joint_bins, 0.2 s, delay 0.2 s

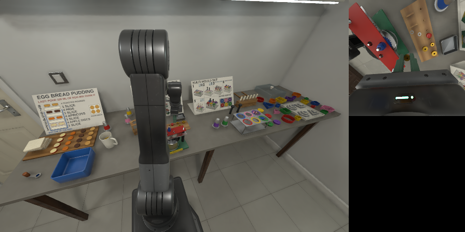R joints 16 28 93 0 59 -86, 469 -180 166, 0 0 -100, 94 -34 0, 16. Torso joints 474. Base. Camera -87 -23 685, 74 -20 -65, -27 -96 0

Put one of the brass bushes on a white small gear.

127 117 144 128 123 129 0 128 128 128 128
